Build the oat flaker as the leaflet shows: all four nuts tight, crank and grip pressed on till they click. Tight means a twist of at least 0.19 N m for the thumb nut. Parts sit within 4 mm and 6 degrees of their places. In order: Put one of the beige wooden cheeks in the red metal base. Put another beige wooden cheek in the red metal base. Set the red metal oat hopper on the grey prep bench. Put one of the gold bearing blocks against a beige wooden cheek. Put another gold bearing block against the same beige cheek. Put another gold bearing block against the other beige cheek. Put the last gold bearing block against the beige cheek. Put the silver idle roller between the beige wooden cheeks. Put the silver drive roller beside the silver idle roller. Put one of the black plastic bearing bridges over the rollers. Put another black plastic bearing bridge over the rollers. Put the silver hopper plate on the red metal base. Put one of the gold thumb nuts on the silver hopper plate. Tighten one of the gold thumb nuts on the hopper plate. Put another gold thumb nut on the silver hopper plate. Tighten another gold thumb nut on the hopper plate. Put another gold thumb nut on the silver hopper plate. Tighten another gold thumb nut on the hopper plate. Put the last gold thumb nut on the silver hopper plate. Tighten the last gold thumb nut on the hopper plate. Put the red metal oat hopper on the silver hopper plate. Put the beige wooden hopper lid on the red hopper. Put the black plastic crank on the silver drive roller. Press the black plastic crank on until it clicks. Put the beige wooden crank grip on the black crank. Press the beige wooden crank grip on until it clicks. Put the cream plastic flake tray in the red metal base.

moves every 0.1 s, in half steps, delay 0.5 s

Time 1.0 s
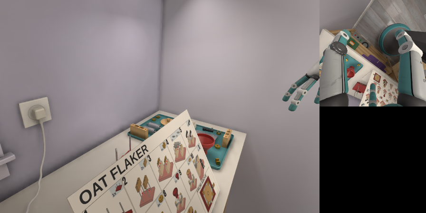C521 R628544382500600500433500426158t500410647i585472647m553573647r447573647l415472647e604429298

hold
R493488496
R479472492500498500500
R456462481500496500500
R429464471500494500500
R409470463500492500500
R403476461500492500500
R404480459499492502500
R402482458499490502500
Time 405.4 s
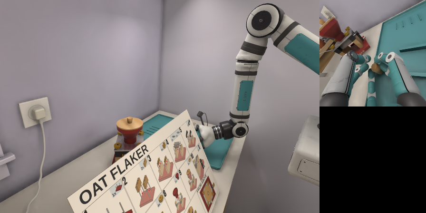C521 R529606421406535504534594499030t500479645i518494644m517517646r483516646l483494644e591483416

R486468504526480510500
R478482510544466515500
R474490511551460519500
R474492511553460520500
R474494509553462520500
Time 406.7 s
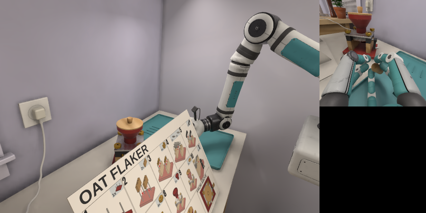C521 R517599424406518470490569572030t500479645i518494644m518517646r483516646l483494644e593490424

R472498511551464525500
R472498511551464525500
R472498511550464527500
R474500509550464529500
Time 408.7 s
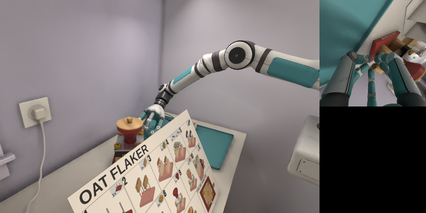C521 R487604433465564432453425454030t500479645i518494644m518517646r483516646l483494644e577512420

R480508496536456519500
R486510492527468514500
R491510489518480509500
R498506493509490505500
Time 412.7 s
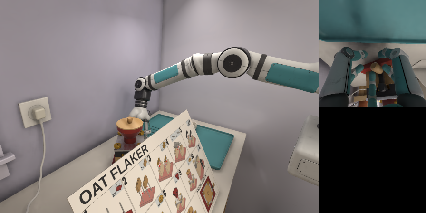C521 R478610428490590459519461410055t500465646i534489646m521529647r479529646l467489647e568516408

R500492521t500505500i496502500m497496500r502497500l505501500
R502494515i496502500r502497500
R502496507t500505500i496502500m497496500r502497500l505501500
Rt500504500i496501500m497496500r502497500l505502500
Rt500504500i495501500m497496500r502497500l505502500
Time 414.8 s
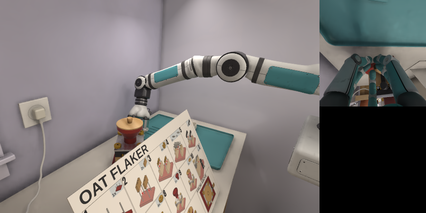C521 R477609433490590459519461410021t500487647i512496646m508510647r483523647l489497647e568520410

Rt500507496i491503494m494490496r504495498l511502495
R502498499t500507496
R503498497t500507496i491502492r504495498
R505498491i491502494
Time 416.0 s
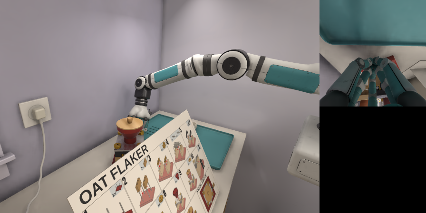C521 R478609431489591459519461410009t500490648i510497648m503506650r487517644l494500650e568517409

R505502474m494498498
R503502474t500507496i491507494l507500495
R502498501m494502499
Rt500508496m495504500
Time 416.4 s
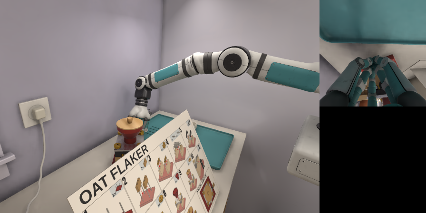C521 R478608430489591459519462410007t500489648i512494649m504501649r486514644l493499650e568514408

R502498501500500500500i491506494l508501495
Rm496503499
Rt500506497m496503499
Rt500506496m496504499l508500496
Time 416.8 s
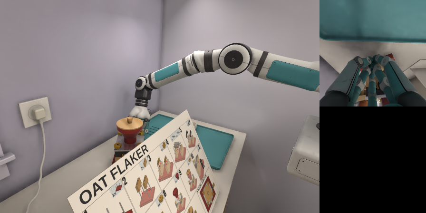C521 R478608428489591459519462410012t500486649i515493650m503496647r486516645l492497651e568514408

R500500506498500499500t500504497i493504496m498505500l506500497
R500500529498502499500t500496498i501502497m503513502r501501500l497497499
R510498553500514494500t500487499i511498499m511523503r500502501l486493499
R531490565503536484500t500483499i515496499m515525500r499503501l482491497
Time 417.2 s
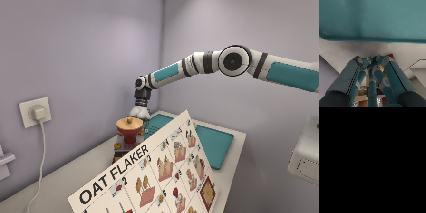C521 R478608429490591459519462410010t500487648i514495649m502498647r486518645l491498650e568514408

R549484560505552476500t500488500i513496500m513518498l485494497
R560478545505560474500t500495500i507497500m508509498
R562482529505562474500t500500501i502499500l497500499
R560482522505564474500t500502500i499499500m501500499l500501500
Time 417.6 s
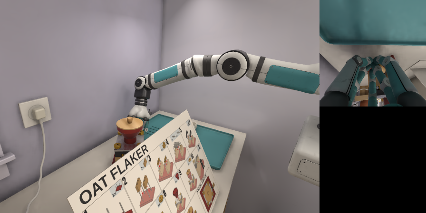C521 R478609435490591459515461409015t500483647i515497646m502506648r487518645l487496649e568520410

R557482519507564477500m500499500
R556482516507564477500i498500500l502501500
R557484512506564479500t500501500
R555486512506564481500i499500500m500499500
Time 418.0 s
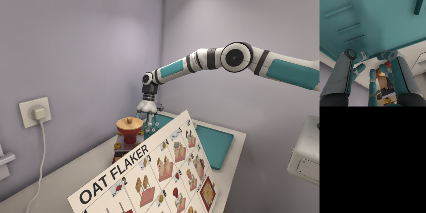C521 R491605446491594467463466413039t500471647i527493647m515523647r485521646l473491646e573507413

R553484511508564481500t500501500
R552486513508564481500i499500500m500499500
R553486511507566483500t500501500m500499500l501500500
R555486512508566486500
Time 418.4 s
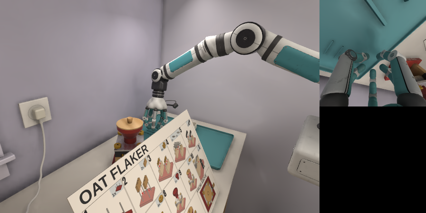C521 R503602449492597476423479440037t500473647i526492646m515522647r485521646l474492646e579494412

R557486512508566488500
R557486512509566490500
R561488512509566490500
R565490513509566490500
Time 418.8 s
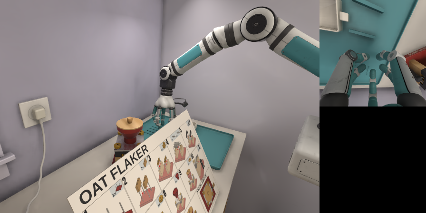C521 R512600452495598483403491477036t500474647i525492646m515521647r485521646l475492646e585484410

R569498514509566492500
R571514514510564495500
R559528513507552496500
R532536505505532497500
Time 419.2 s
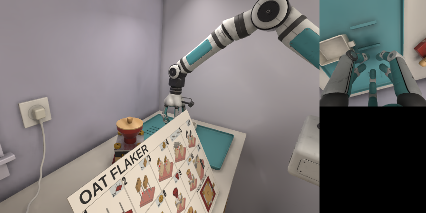C521 R524598455496600492403498526035t500474647i525492646m515521647r485521646l475492646e591475408

R512532501502516499500
R502516501
hold
hold
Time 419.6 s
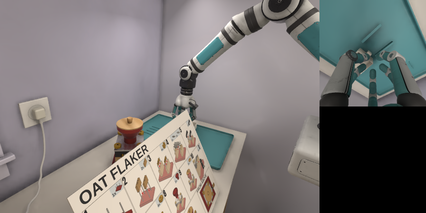C521 R538600458499600500424499565035t500474647i525492646m515521646r485521646l476492646e596471407

R502512499500498500500
R502528501498496499500t500502500i499500500m499499500r500499500l501500500
R502532501t500505500i495501500m497496500r502497500l504501500
R502526501t500505500
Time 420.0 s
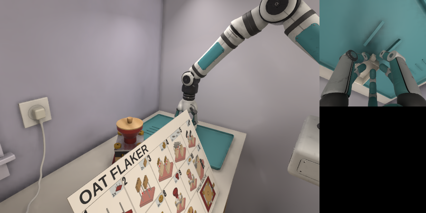C521 R539605458499600501429499571035t500474647i525492646m515521646r485521646l476492646e595472408

R504514499t500505500i495501500m497496500r502497500l504502500
Rt500505500i495502500m497496500r502497500l504502500
Rt500505500i495502500m497496500r502497500l504501500
Rt500505500i495502500m497496500r502497500l504501500
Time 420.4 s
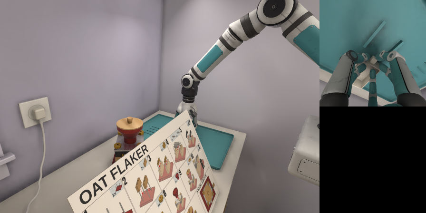C521 R539610458500600500428500569033t500476647i524493647m514520647r486520646l476492646e594475410

Rt500505500i499500500m497495500r503496500l502501500
Rt500505500i500500499m497495500r500501500l500500499
Rt500502498i495502497m498497498r502497498l504501498
Rt500506496i487504494m494492494r506492495l511503495
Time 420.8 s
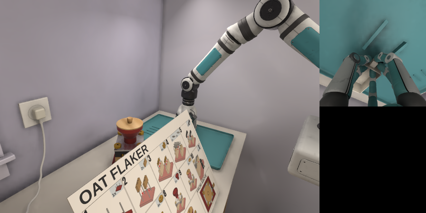C521 R539612458500600500428500569022t500483647i518494647m511515647r488517646l481494647e593476411

Rt500509494i484505492m492489491r509488493l515504493
Rl513504493
R502494501r508491494
R502474501l512503494
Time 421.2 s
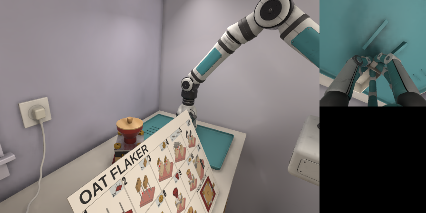C521 R539611458500600500428500569017t500486648i518494647m509513648r488516647l481494647e593476411

R501452496500496500500
R495438480500476500500
R488438461500454500500t500509495i485505492m493489492r509491493l513503493
R482452447501440498500t500511494i483505490m492487491r510489492l515503492
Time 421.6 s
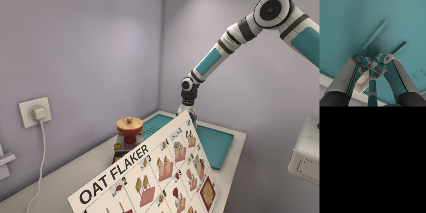C521 R539611458500600500428500569015t500486646i517495647m508512646r489514646l483495646e593476411

R480472440501436498500t500512493i481506489m491486490r511488491l517504491
R480486440500434500500m490485490l517504490
R483490443500434500500
R485494446500434500500
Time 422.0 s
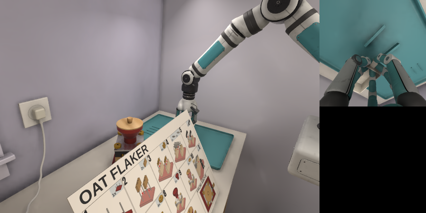C521 R538600454500600500417500556015t500486646i517495647m508512646r489514646l483495646e596469405

R484496447500434500500
R484496449498434499500
R485496450498436499500
R485498450499436502500m491485489r512488491l517502491
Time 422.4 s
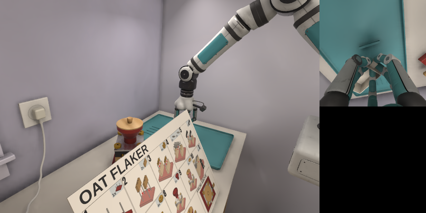C521 R533596441500600501401500510014t500487646i516495647m508512646r489514646l484495646e596466398

R484500449499434502500
R484500449500434500500
R484502447500436500500
R483504443500436500500
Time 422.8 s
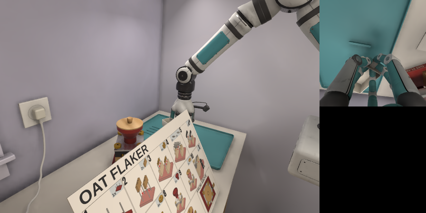C521 R530596430501600500407501462014t500487646i516495647m508512646r489514646l484495646e595464393

R482508441500434500500
R482516441498436499500
R483526445498442501500
R488534461499458502500
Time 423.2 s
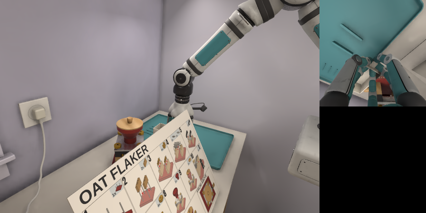C521 R525596419500600501436501423014t500487646i517494647m508512646r489513646l484495646e593464388

R497534480500472500500
R502520494500486500500
hold
hold
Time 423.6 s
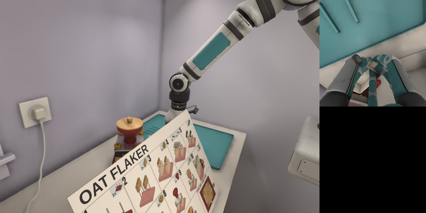C521 R521600407501600500478500403014t500486646i517494647m508512646r489513646l484495646e589465384

hold
R500498500
R499500502502500501500t500512493r512489491l517501491
R498500501
